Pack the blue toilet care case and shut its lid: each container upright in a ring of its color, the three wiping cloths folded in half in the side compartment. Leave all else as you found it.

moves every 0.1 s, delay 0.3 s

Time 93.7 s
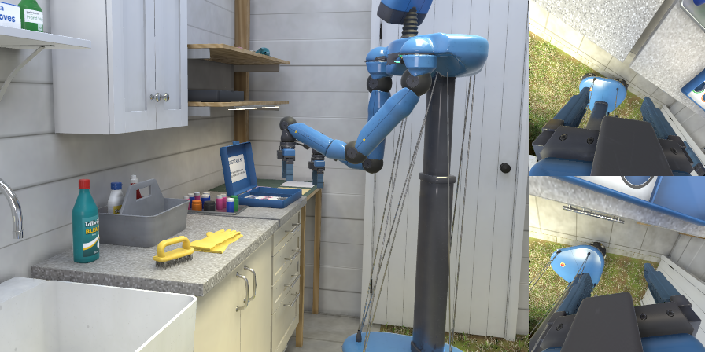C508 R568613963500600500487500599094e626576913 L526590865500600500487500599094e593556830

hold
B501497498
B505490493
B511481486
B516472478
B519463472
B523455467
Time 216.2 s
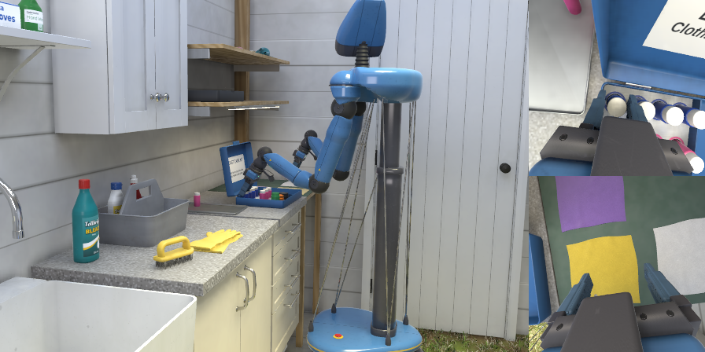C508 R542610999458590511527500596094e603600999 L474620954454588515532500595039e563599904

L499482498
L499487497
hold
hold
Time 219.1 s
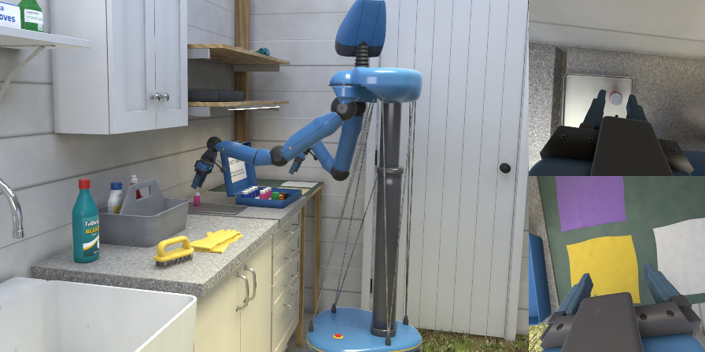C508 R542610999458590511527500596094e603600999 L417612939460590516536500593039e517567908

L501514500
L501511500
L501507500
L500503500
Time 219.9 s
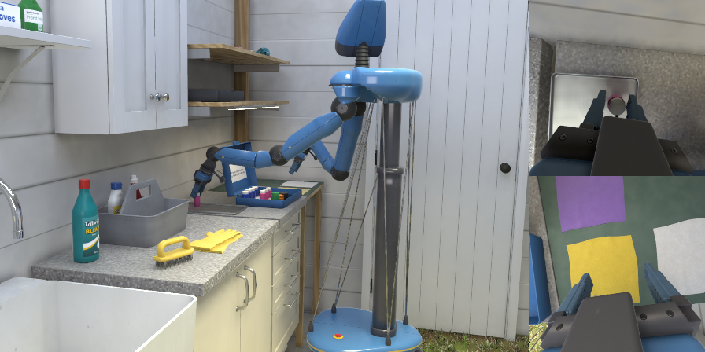C508 R543610999458590511527500596094e603600999 L417623939459590516536500593039e518568908

hold
hold
hold
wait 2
L501500499500500500494
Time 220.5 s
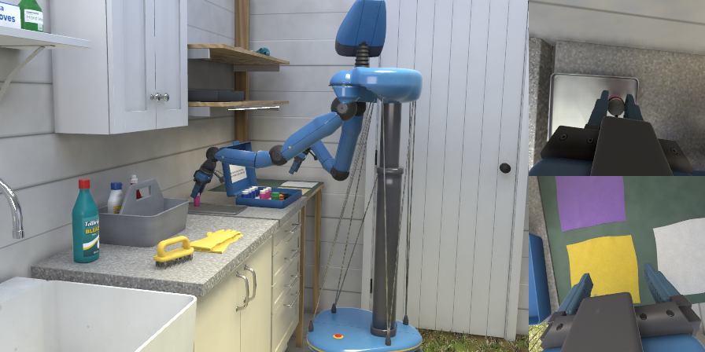C508 R542610999458590511527500596094e603600999 L417623939459590516536500593029e518568908

hold
L500500500
hold
hold
L503491499
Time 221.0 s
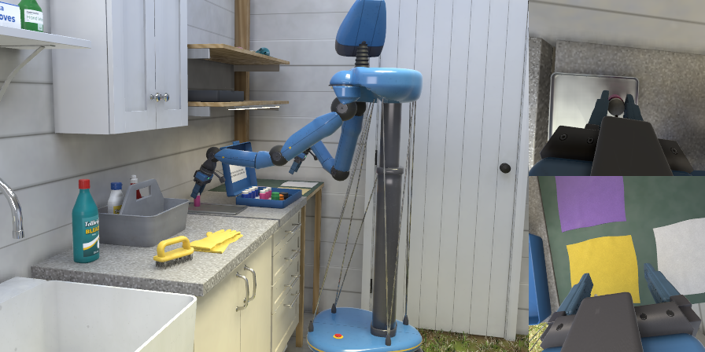C508 R543610999458590511527500596094e603600999 L417623939459590516536500593029e518568908

L507483498
L516483495
L527486491
L535489488
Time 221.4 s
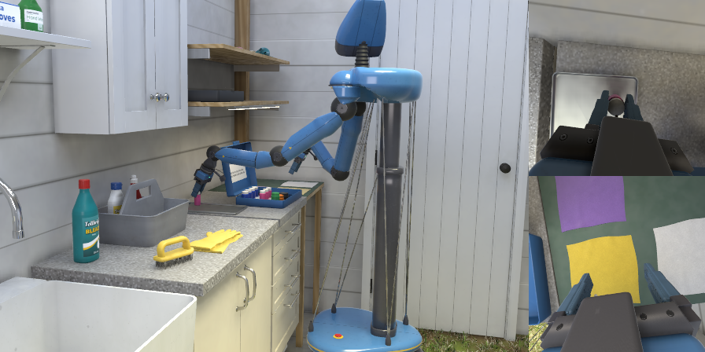C508 R542610999458590511527500596094e603600999 L418620939459590516536500593029e519570907

L540491487
L542492487
L541492488
L542493492
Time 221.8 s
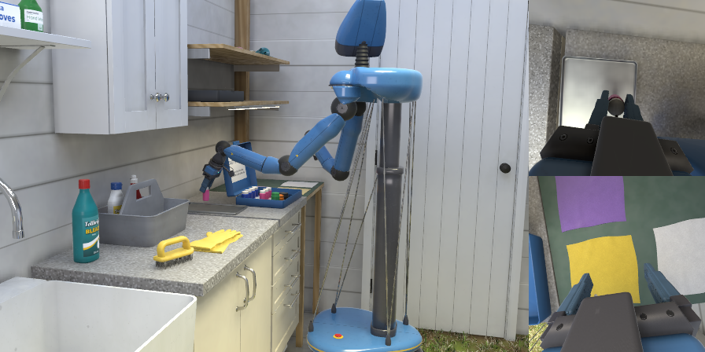C508 R543610999458590511527500596094e603600999 L435614933459590516536500593029e531583904

L543495495
L543496497
L544496498
L544496500
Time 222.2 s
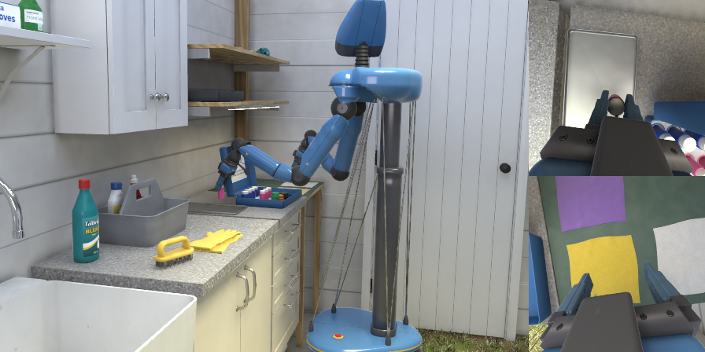C508 R542610999458590511527500596094e603600999 L451611929459590516536500593029e545593900

L543496502
L541496508500500499500
L539497515
L536499522
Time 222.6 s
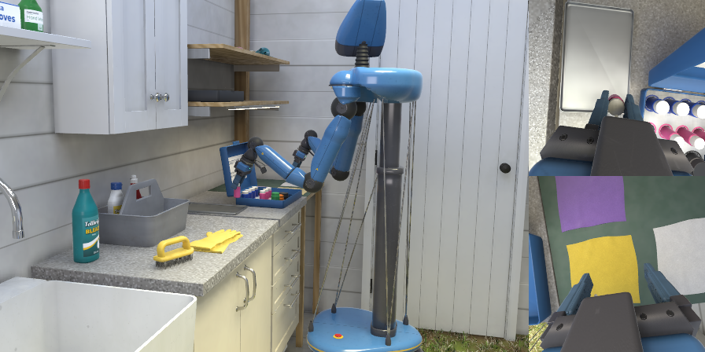C508 R543610999458590511527500596094e603600999 L471609929459590516536500593029e559599898

L533500526
L525501529500498500500
L516501529500496500500
L509501525500497500500
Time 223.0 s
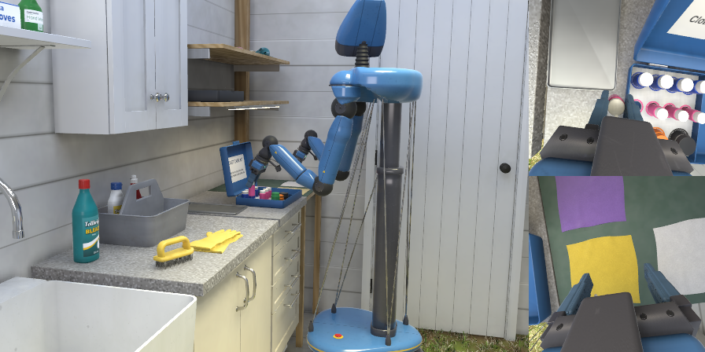C508 R543610999458590511527500596094e603600999 L487609937459590516536500593029e569602898

L505502518500498500500
L503508510
L501514503
L501515499
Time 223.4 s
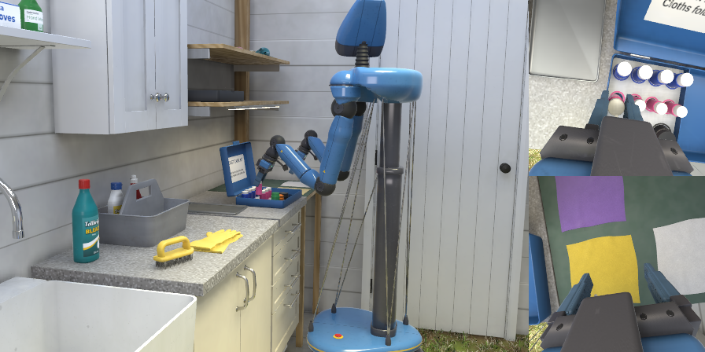C508 R542610999458590511527500596094e603600999 L492609948459590513531500595029e570601901

L501512499
L500507500
L500504500
L500502500
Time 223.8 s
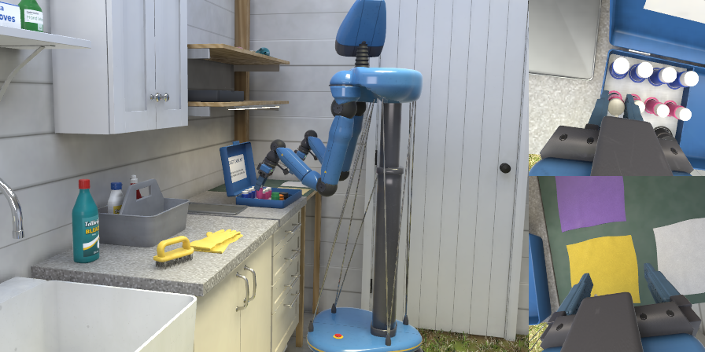C508 R543610999458590511527500596094e603600999 L493615948459590513531500595029e573602899

hold
hold
hold
L500501499
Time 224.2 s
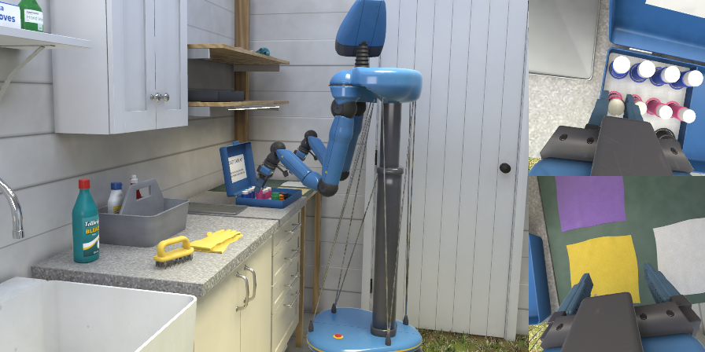C508 R543610999458590511527500596094e603600999 L493617949459590513531500595029e573602899

L499503499
L500504499
L500505499
L500505500
L500505500
L500505500
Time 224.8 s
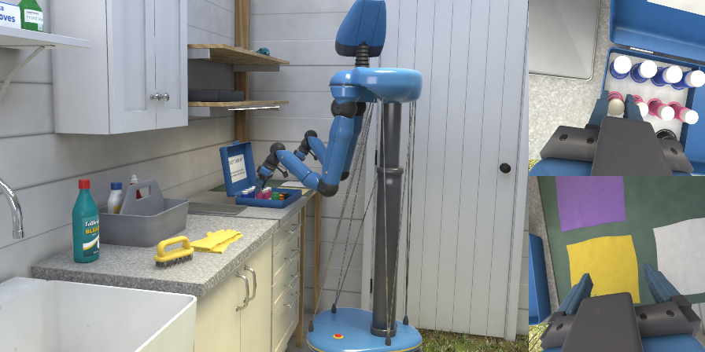C508 R542610999458590511527500596094e603600999 L493618948459590513531500595029e574602898

L500505500
L501505500
L501505500
L500505500
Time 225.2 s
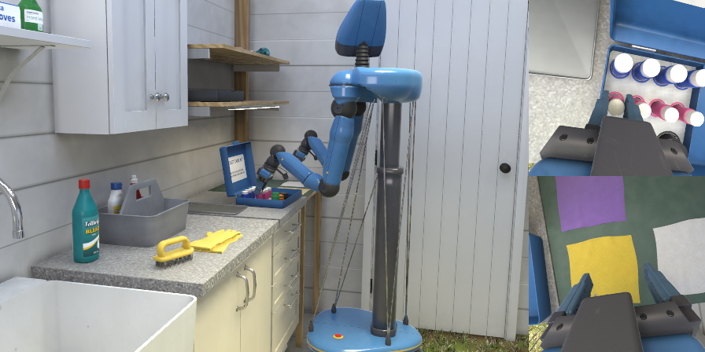C508 R543610999458590511527500596094e603600999 L492621948459590513531500595029e575603897

L500505500
L500504500
L500500500
hold
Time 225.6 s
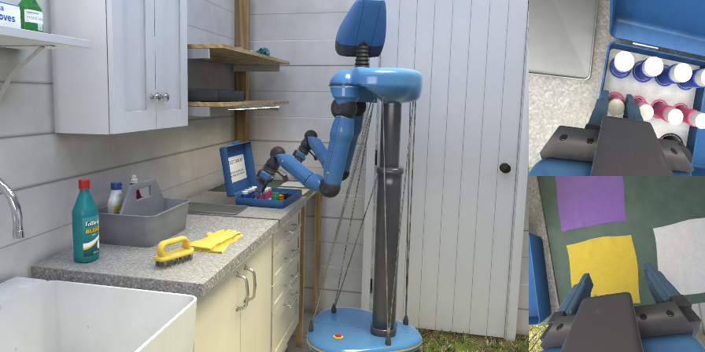C508 R543610999458590511527500596094e603600999 L492623948459590513531500595029e575603897

hold
hold
hold
hold
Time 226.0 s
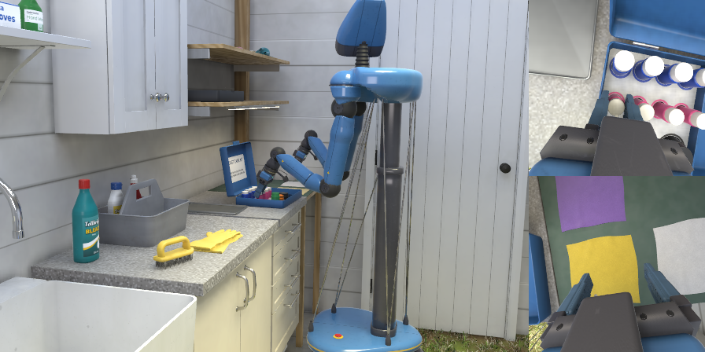C508 R543610999458590511527500596094e603600999 L492623948459590513531500595029e575603897

L500500500500500500510
L500500500500500500506
hold
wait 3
L500498499
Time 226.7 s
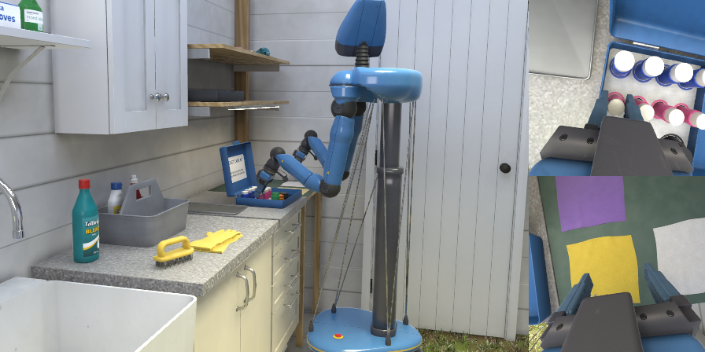C508 R543610999458590511527500596094e603600999 L492623948459590513531500595039e575603897

L500492499
L500485500
L500479500
L500476500
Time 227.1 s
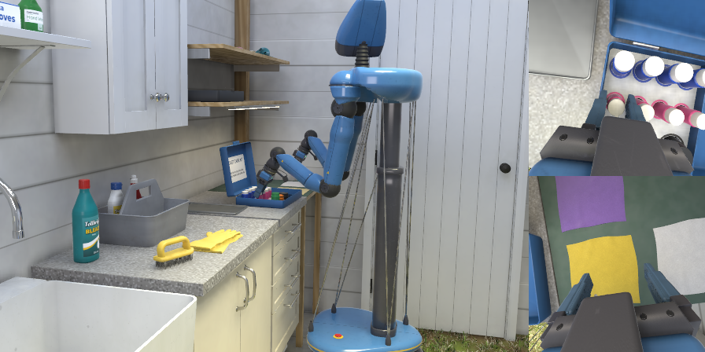C508 R543610999458590511527500596094e603600999 L492623948459590513531500595035e575603897

L500477500
L500482500
L500490500
hold
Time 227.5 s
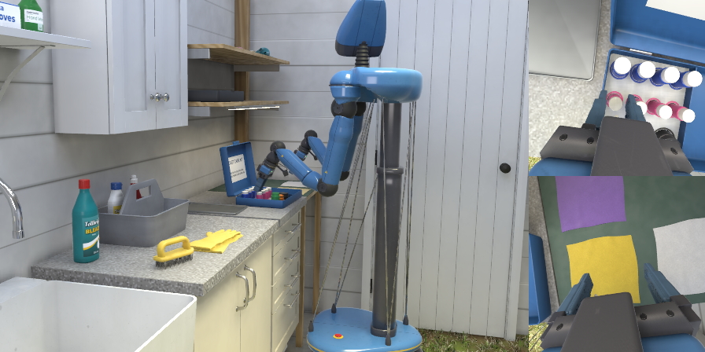C508 R543610999458590511527500596094e603600999 L492613948459590514531500595035e571602900

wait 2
R500500500
Re502495497 Le503495498
Re503491495 L500501500e505491496
Re504488493 Le507488495
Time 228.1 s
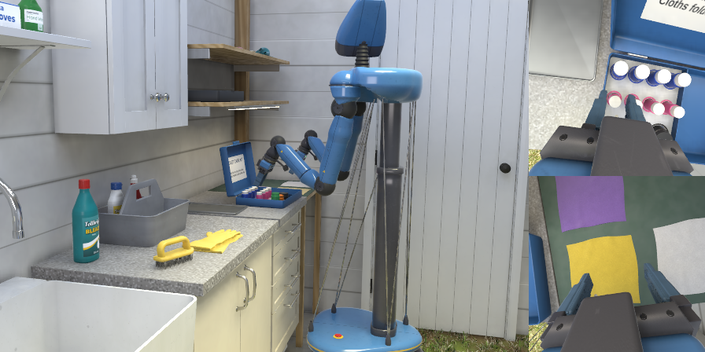C508 R543610999458590511527500596094e603600999 L492610948459590513531500595035e570601901

R501501499e505487493 Le507487495
Re505485492 Le507484495
Re505483492 Le508483494
Re505482493 Le508482494
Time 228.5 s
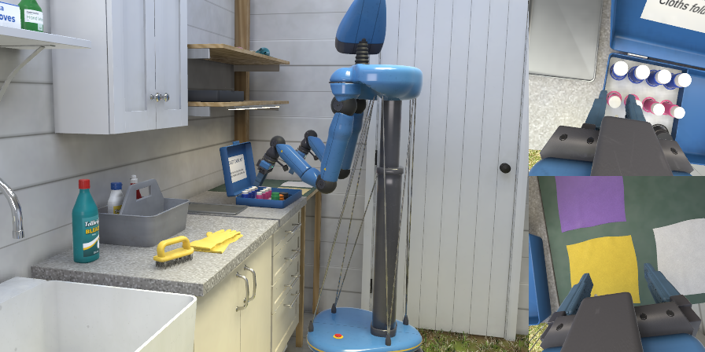C508 R542610999458590511527500596094e604596999 L492610948459590513531500595035e573596899

Re504482493 Le507482495
Re504483494 Le506482495
Re503484495 Le505484496
R500500500e503486496 L500499500e504486497
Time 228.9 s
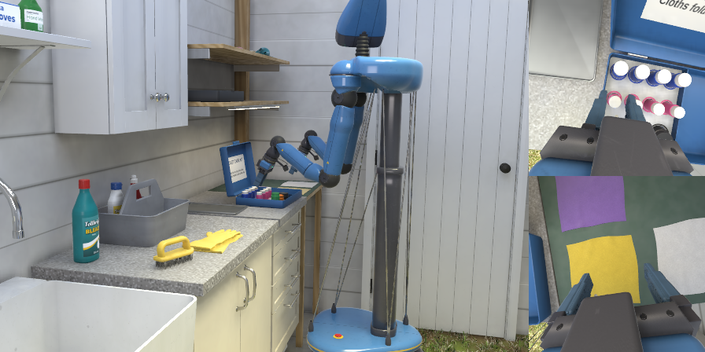C508 R543610999458590511527500596094e606588999 L492610948459590513531500595035e576588897

R500499500e502488497 Le503488498
Re501491498 L500499500
L501499500
hold
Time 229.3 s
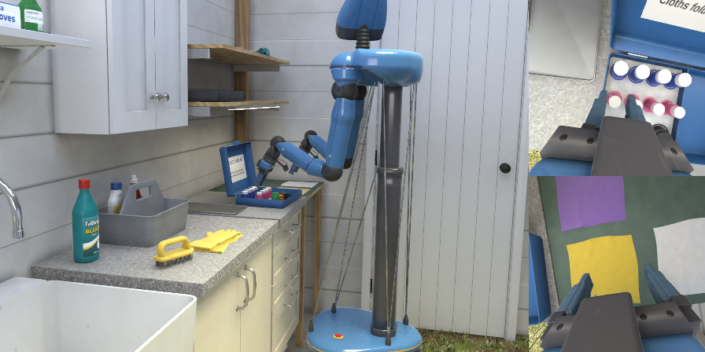C508 R542610999458590511527500596094e608581999 L492610948459590513531500595035e578582895

L500499500
hold
hold
hold
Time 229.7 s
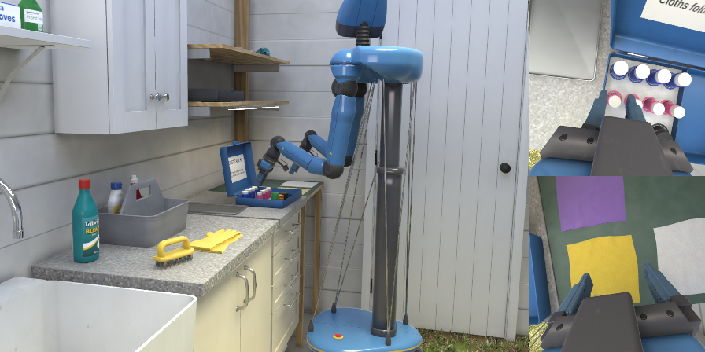C508 R543610999458590511527500596094e608580999 L492610948459590513531500595035e578581895

hold
R500499499 B500499500
R500499498 B500498500
R500500497 B500497500
R500500497 B500497500
R499500496 B501496500
R499500495 B501495500
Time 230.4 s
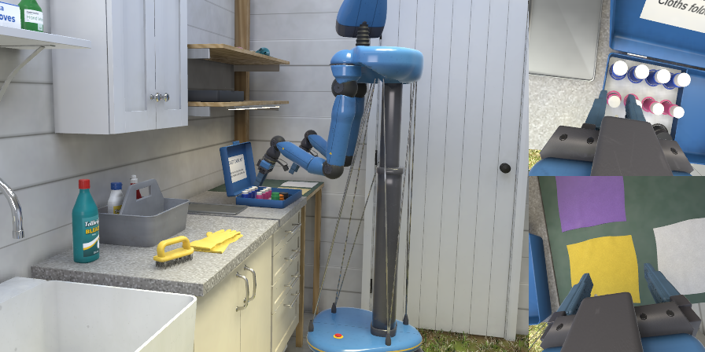C508 R543610999458590511527500596094e608581999 L493610949459590513531500595035e578581896

R499500494 B501494500
R499500493 B500494500
R499499493 B500493500
R499499492 B501492500
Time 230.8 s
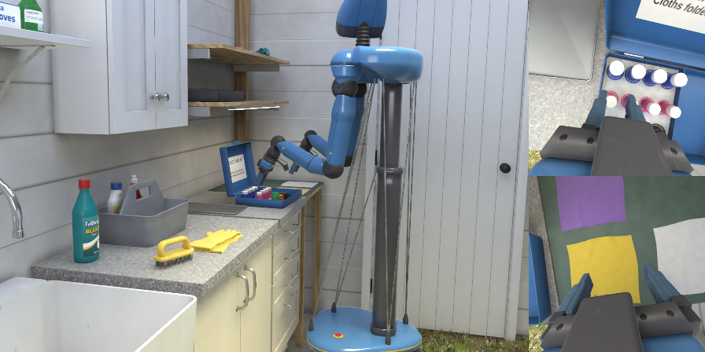C508 R542610999458590511527500596094e609581999 L493610951459590513531500595035e578581898

R499500491 B501491500
R498500491 B501490500
R498500491 B501490500
R499500490 B501489500
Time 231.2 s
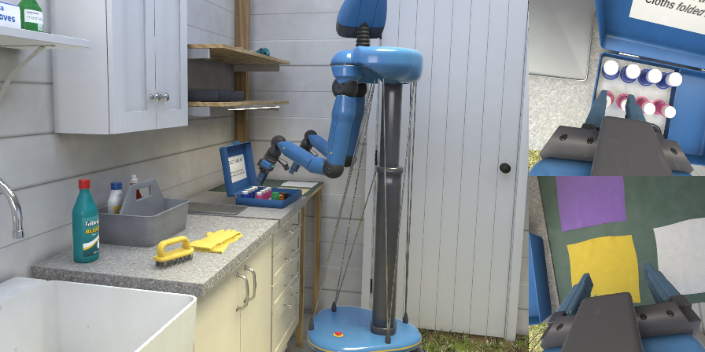C508 R543610999458590512527500596094e611581999 L494610954459590513531500595035e579581901

R499500488 B501489500
R499500488 B501488500
R498499488 B501488500
R498499487 B501487500
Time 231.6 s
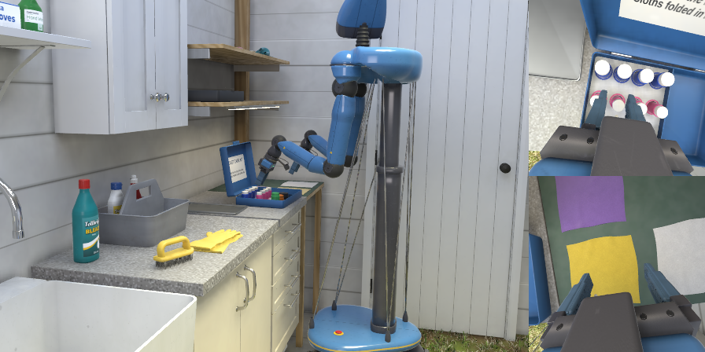C508 R542610999458590511527500596094e613581999 L494610959459590513531500595035e580581906

R498500486 B501486500
R498500486 B501485500
R498500486 B501486501
R498500486 B502486500
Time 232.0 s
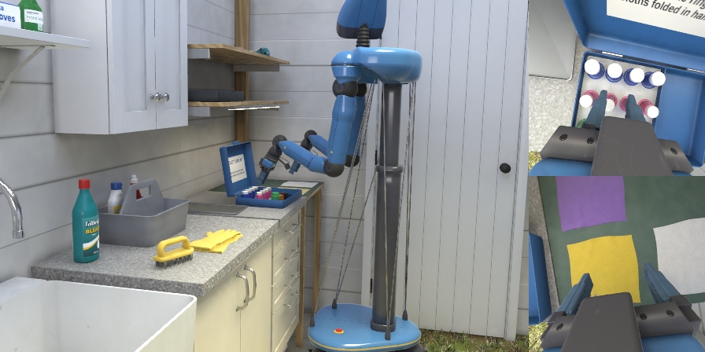C508 R543610999458590512527500596094e617582999 L495610965459590513531500595035e581581912

R497499485 B502485500
R497500484 B501484500
R497501484 B501484500
R498500485 B502484500
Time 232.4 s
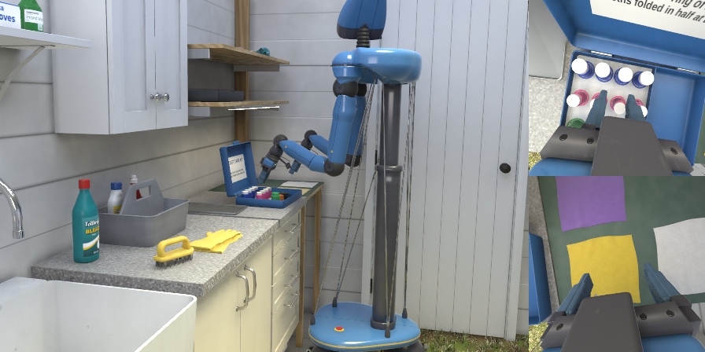C508 R542610999458590512527500596094e620582999 L497610971459590513531500595035e582581918

R498499484 B502483500
R498500483 B501483500
R497500484 B501483500
R498500484 B502483500
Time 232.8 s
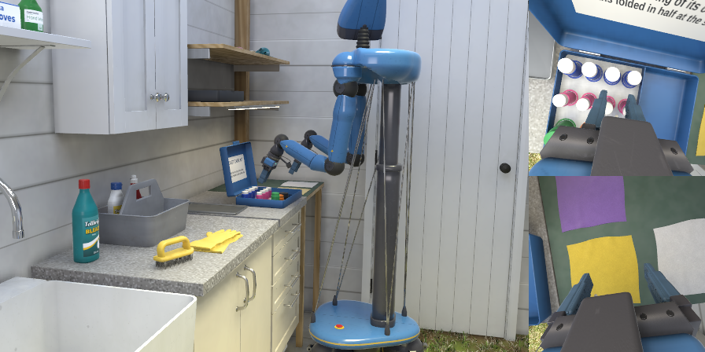C508 R542610999458590511527500596094e624582999 L498610979459590513531500595035e583581925

R498500483 B502483501
R497499483 B501483501
R497499483 B501483500
R498500483 B502484500
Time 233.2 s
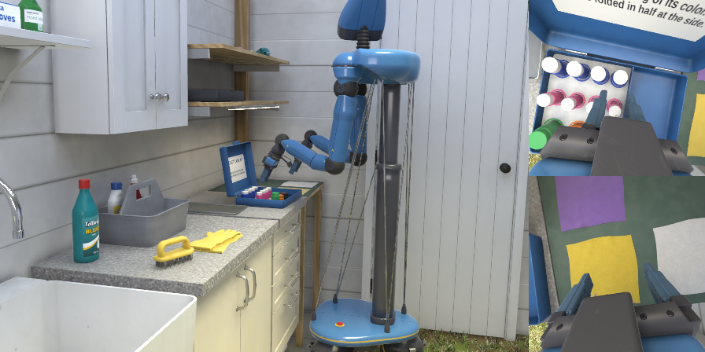C508 R542610999458590511527500596094e629581999 L499610986459590513531500595035e585581933

R498500484 B502484500
R497500484 B501483500
R497500483 B501483500
R498500484 B502484500
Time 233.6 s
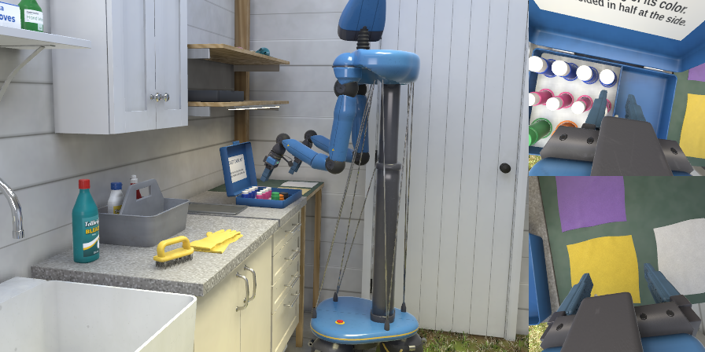C508 R542610999458590511527500596094e633581999 L501610993458590513531500595035e586581940

R498500485 B502484500
R497499484 B501484500
R497499484 B501485500
R498500485 B501485500
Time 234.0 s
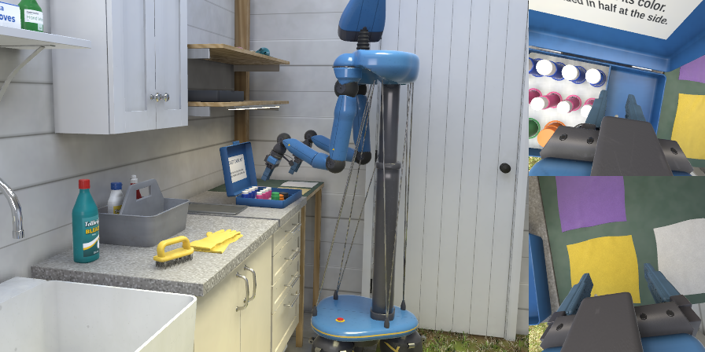C508 R542610999458590511527500596094e637581999 L502610999458590513531500595035e588581948

R498500485 B501485500
R498500486 B501486500
R498500487 B502486500
R498499487 B502486500
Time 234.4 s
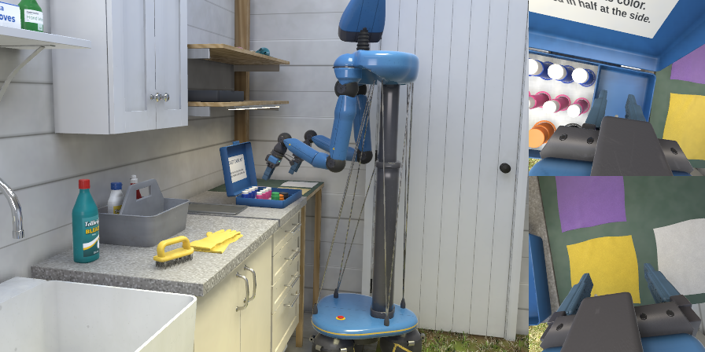C508 R542610999458590511527500596094e640581999 L503610999459590513531500595035e589581954

R498500487 B501487500
R498500488 B501488500
R499499488 B501489500
R499499489 B501489500
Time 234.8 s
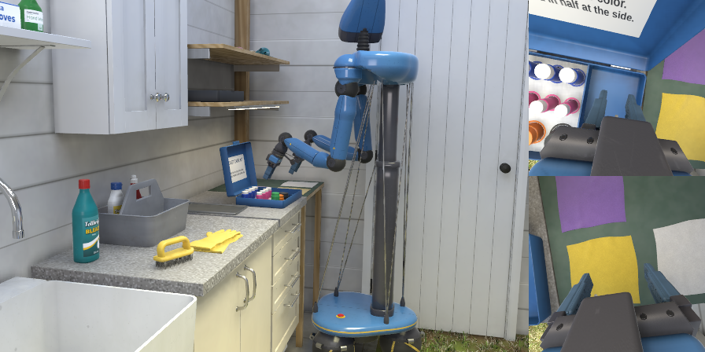C508 R542610999458590511527500596094e642581999 L504610999459590513531500595035e590581960

R499500489 B501490500
R498500490 B501490500
R498500491 B501491500
R499500492 B501492501
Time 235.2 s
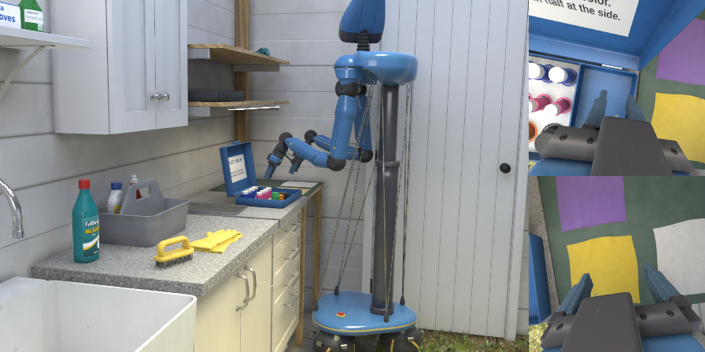C508 R542610999458590511527500596094e643581999 L505610999458590513531500595035e591581965

R499500493 B500493500
R499500493 B500493500
R500499494 B501493500
R500499495 B501494500
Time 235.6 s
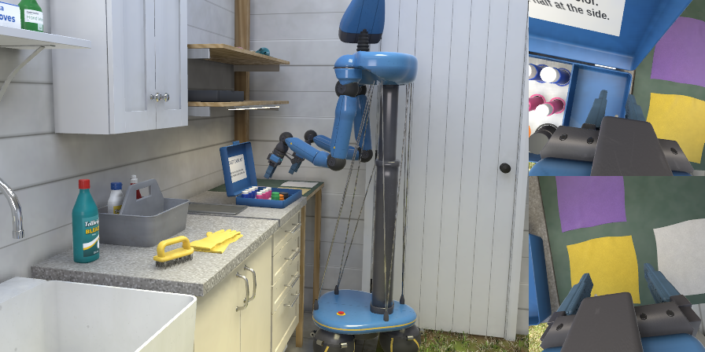C508 R542610999458590511526500596094e643581999 L506610999459590513531500595035e591581969

R499500495 B500496500
R499500496 B500497500
R499499497 B500497500
R500499497
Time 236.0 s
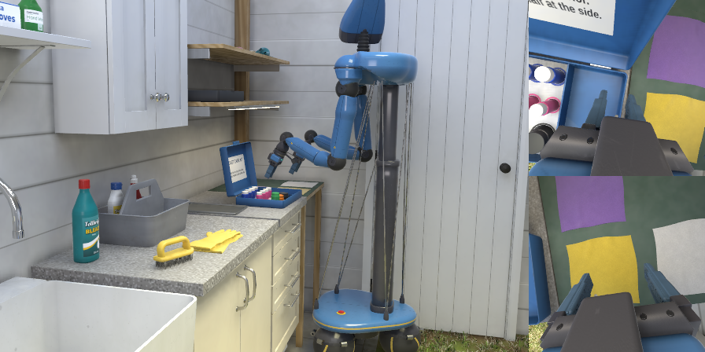C508 R542610999458590511526500596094e644581999 L506610999459590513531500595035e592581971

R500500498 B500499500
hold
hold
hold
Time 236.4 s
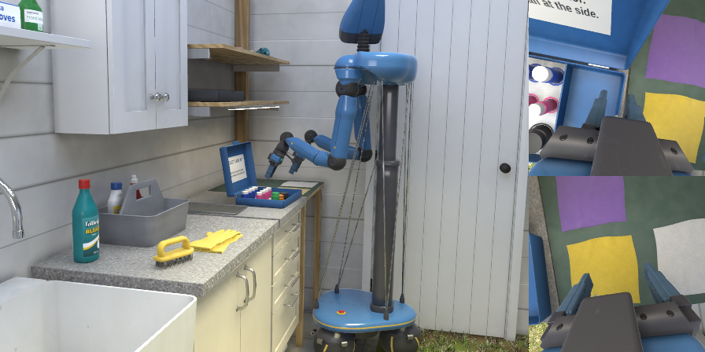C508 R542610999458590511526500596094e643581999 L506610999458590513531500595035e592581972

R500501501499504499460 L503500502500503499509
R501502503499507498460 L506501504499507499500
R501502504498510497460 L508502506498510498500
R501503505497513497500 L509502507498512498500
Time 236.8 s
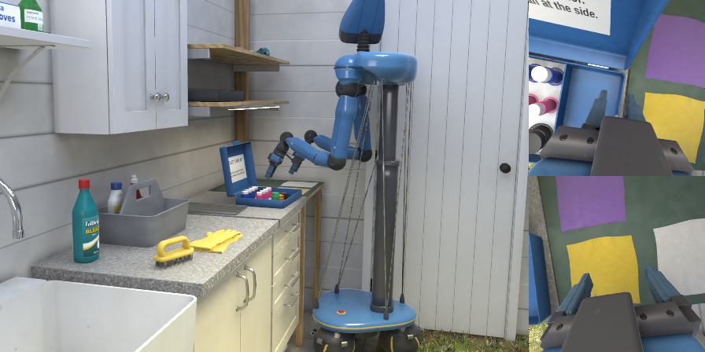C508 R542610999459590512529501596094e643581999 L507610999459590514533500594035e592581972

R501504505497514496462 L509502508498514497500
R501504505497514496500 L511503509498515497500
R501504506497515496500 L511503508498514497500
R502504506497515495500 L511503507498514497500
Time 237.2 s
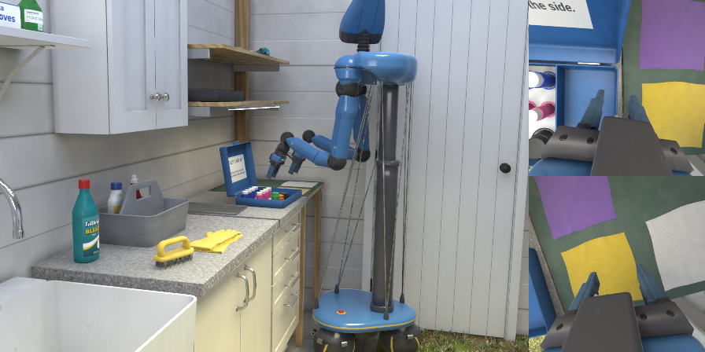C508 R543612999466593515546503589054e639581999 L511611999465592518550502587044e592581972

R502503505497515495500 L511502508498514497500
R502504505497515496500 L511502508498514497500
R501504505497514496500 L511503508498515497500
R501504505497514496500 L511503508498515497500
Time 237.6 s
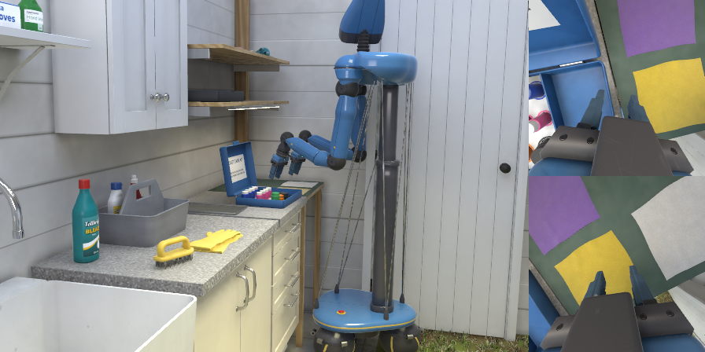C508 R544614999476596517565503576045e634582999 L516612999474594522567502574044e592581973

R502504505497515496500 L511502508498514497500
R501503505497515496500 L511503508498514497500
R501504504497514496500 L510504508497514498500
R501505502496514497500 L509505507497514499500
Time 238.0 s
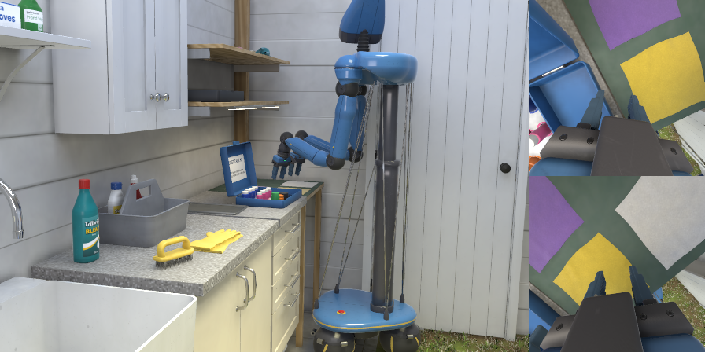C508 R544616999486597517581502559045e629582999 L521613999483596523582501557044e591581974

R501505501495515498500 L507506507497514499500
R500505500495515499500 L507507507497514499500
R499506500495515500500 L507507507496514499500
R500506500495515500500 L506508506496515500500
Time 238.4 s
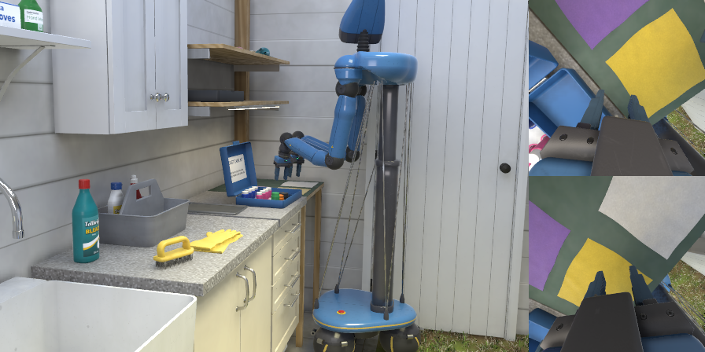C508 R545618999494599512593501536045e625582999 L525616999491597522594501535044e589580976

R500506500495514499500 L506508506497514500500
R499506500495514499500 L506507507497514499500
R499506499495515500500 L506507507496514499500
R499506499495515500500 L506507507496514500500
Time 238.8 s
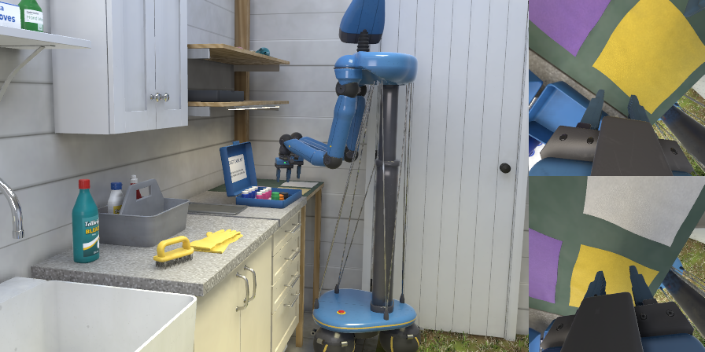C508 R544621999497600506599502517045e623582999 L528619999495598518599502516044e588580978

R500506499495514499500 L507507506497514500500
R500505500495514499500 L506507506497514499500
R499505500496513499500 L505507506497513499500
R499505500496512500500 L505506505497512500500
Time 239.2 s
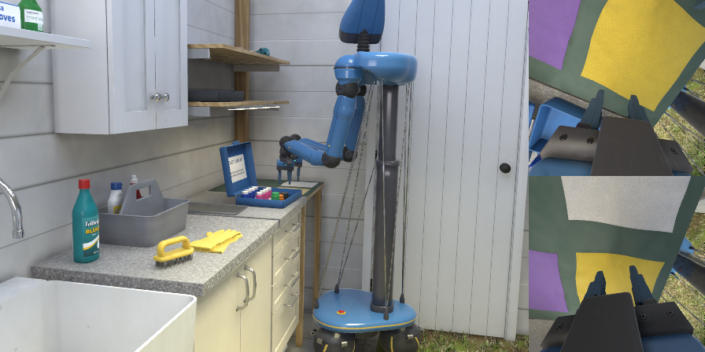C508 R544624999498600498600502491045e622581999 L531623999500599513600502491044e586579981

R499503499497509500500 L504504503497509500500
R500504499498506500500 L503504502498506500500
R500510500499504500500 L502510501
R501516500 L501516501500501500500
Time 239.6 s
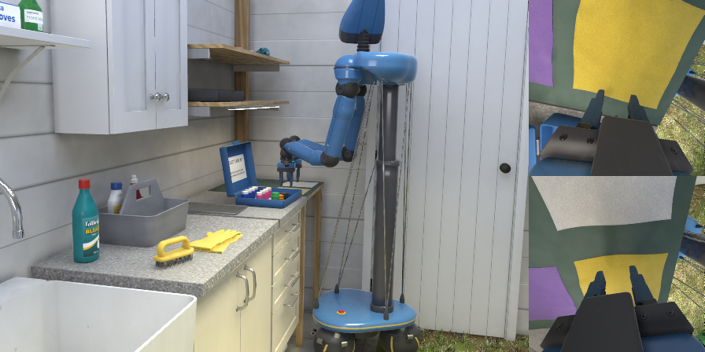C508 R544626999498600494597500476045e621581999 L533625999502600508597500476044e585578983

R501516500 L500516500
R500513500 L500514500
R500510500 L500510500
R500506500 L500506500
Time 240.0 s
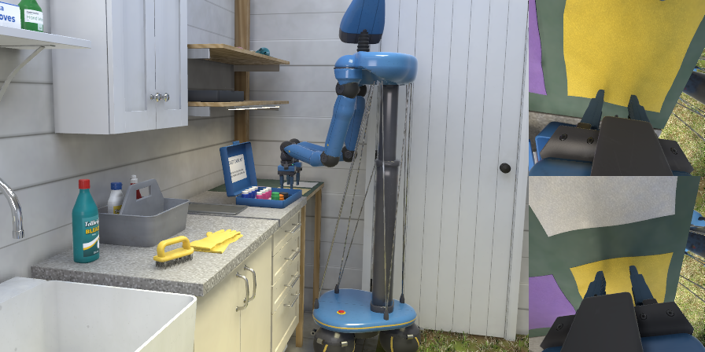C508 R544631999498600493596500472045e622581999 L533631999502600507596500473044e585578983

R500503500
hold
L500500500
hold
